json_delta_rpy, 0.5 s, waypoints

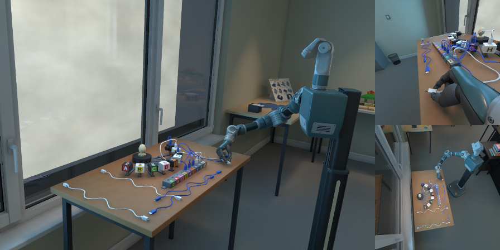R 455 -146 28, -34 62 -71, 85 52 5, 0, tips 17 35 125, 18 57 126, 7 45 63, -10 42 56, -22 42 51. Base. Camera 514 1655 714, 10 -96 -26, -99 -12 7

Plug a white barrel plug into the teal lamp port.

{"arm": {"position": {"x": 37.9, "y": -12.3, "z": 122.8}, "rotation": {"roll": -11.8, "pitch": -7.1, "yaw": 1.5}, "thumb": {"thumb_x": 0.6, "thumb_y": 17.3, "thumb_z": -5.8}, "index": {"index_x": 0.9, "index_y": -17.8, "index_z": -7.1}, "middle": {"middle_x": 0.0, "middle_y": -0.7, "middle_z": 0.4}, "ring": {"ring_x": -0.2, "ring_y": 0.6, "ring_z": -0.6}, "little": {"little_x": 0.3, "little_y": 0.1, "little_z": -0.3}}}
